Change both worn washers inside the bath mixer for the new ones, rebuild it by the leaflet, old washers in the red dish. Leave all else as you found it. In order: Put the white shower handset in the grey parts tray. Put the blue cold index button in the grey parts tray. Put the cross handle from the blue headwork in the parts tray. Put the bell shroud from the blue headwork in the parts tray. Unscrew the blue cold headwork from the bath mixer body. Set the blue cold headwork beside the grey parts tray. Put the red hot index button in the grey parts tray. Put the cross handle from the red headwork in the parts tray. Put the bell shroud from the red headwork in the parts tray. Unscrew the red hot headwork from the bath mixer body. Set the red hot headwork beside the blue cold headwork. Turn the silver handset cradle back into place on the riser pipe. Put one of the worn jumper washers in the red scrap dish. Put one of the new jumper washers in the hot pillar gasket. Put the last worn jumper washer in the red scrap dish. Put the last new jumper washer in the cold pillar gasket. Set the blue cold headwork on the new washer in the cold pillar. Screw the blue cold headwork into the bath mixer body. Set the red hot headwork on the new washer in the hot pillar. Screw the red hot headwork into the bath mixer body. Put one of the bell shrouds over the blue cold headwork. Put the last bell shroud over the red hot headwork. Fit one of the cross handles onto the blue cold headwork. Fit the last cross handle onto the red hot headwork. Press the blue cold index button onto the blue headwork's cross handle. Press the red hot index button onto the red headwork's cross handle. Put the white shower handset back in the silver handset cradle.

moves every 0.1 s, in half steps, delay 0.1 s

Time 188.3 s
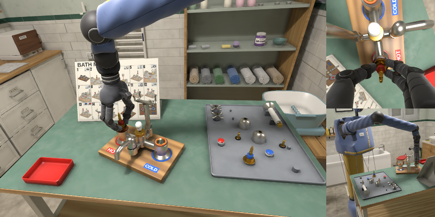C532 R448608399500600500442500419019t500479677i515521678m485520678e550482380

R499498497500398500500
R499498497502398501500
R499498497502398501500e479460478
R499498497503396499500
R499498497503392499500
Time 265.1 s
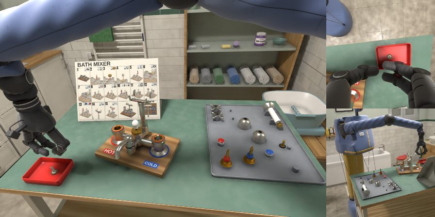C532 R401607362499600501404499528009t500484659i515515660m485515660e507490357

R599472522498472499500e587462553
R600476521498470499500e586464548
R602480522497468498500
R601482523498470496500
R601488523499470497500
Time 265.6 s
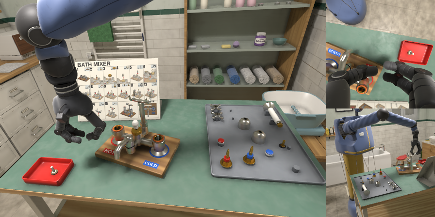C532 R428600369499600501400499501011t500482658i515516660m485516660e533477371

R599490522498470499500e586474530
R601492523498472499500e584474526
R600494521499474497500e589494530
R599498522499476497500e589506530
R599508522499480497500e585504525
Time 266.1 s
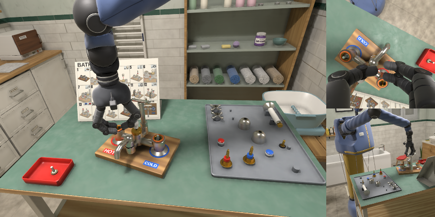C532 R456598376499600501403499474011t500482658i515516660m485516660e558470380

R596510523499486497500e586500520
R587520519499492497500e575508518
R573526514e562516516
R548528509e538518512
R527526504
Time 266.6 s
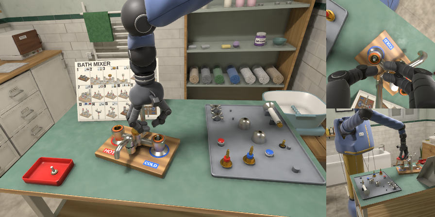C532 R480603382500600500407500463011t500482658i515516660m485516660e580471385

R509518501
R501510498
hold
hold
hold
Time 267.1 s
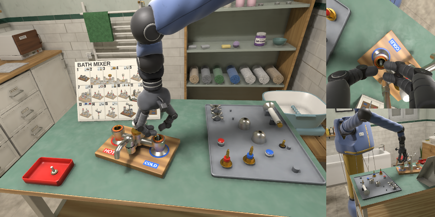C532 R484608383500600500407500463011t500482658i515516660m485516660e583474386

hold
hold
R495498497
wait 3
R499498497
R498502496
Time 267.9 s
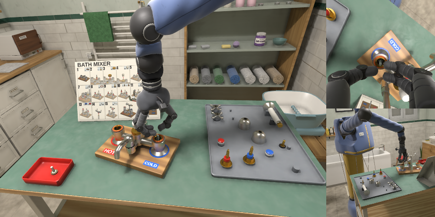C532 R484608383500600500407500463011t500482658i515516660m485516660e582474386

R495508497
R495510497
R498508496
R499508497
R499508497
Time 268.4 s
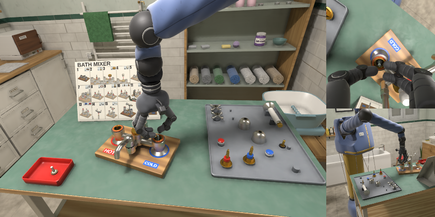C532 R483610382500600500407500463011t500482658i515516660m485516660e581476387

R499508497
R499508497
R499508497
R499506497
R499504497
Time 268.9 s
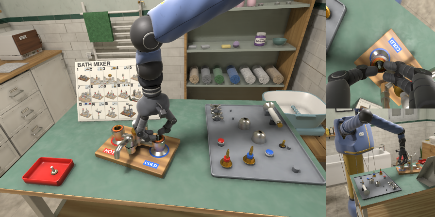C532 R483613382500600500407500463011t500482658i515516660m485516660e581478387

R499504497
R499504497
R499502497
R499502497
R499504497
R499498497
Rt500500501
hold
